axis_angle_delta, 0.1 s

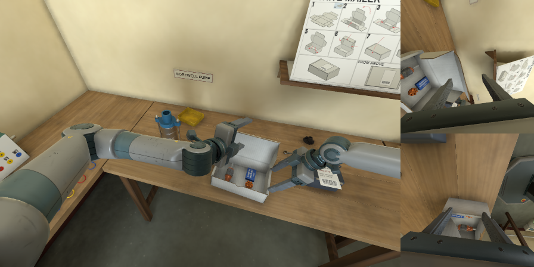R 557 -226 84, 10 43 -90, -97 23 0, 90. L 602 -76 277, 78 -52 -35, 34 -11 93, 90. Base. Camera 132 11 728, 70 10 -71, 15 -99 0

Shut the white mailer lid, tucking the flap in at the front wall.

right position: -0.1 -0.1 -1.4; rotation: -0.96 0.28 0.09 1.3; gripper: 9.0
left position: 1.0 -0.4 2.3; rotation: 0.29 0.95 0.14 11.8
base: 0.0 0.0 0.0
